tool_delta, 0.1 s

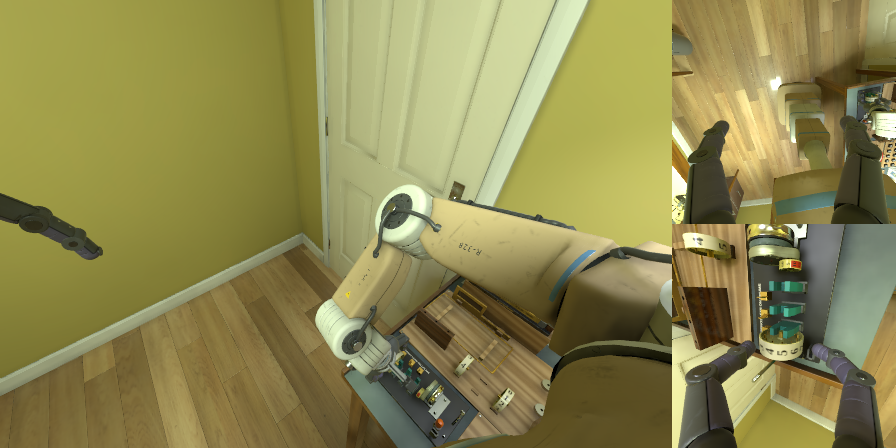R 134 677 289, 35 89 28, -69 45 -56, 66, tips 0 -42 146, 0 41 147. L -331 209 169, 0 100 0, 87 0 50, 126, tips 0 75 146, 0 -74 147. Base. Head -30 40. Camera 739, 0 65 76, 100 0 0

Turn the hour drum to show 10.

R500520475484499499501t500499500i500501500 L500500500 B500500500 E501500
